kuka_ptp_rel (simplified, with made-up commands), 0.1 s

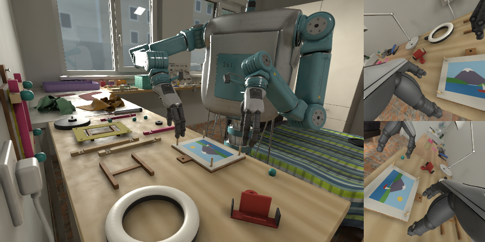R joints 74 35 -81 99 71 -52 6, 487 -52 78, -9 3 -100, 52 85 -3, 84, tips 15 -1 125, 24 97 126, 6 100 125. L joints 17 9 -35 133 -20 -114 54, 398 145 79, 0 -6 -100, -88 -48 3, 88, tips 15 5 124, 23 -97 127, 6 -99 125. Torso joints 281. Base. Camera 927 299 275, -77 -56 -30, -60 80 4

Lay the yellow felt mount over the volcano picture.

R: GRIP(88.2)
R: SET_thumb({thumb_x 0.2, thumb_y -4.2, thumb_z -0.6})
R: SET_index({index_x -0.1, index_y 1.9, index_z 0.0})
R: SET_middle({middle_x 0.0, middle_y -1.2, middle_z -0.1})
L: GRIP(87.6)
L: SET_index({index_x 0.0, index_y -1.6, index_z -0.1})
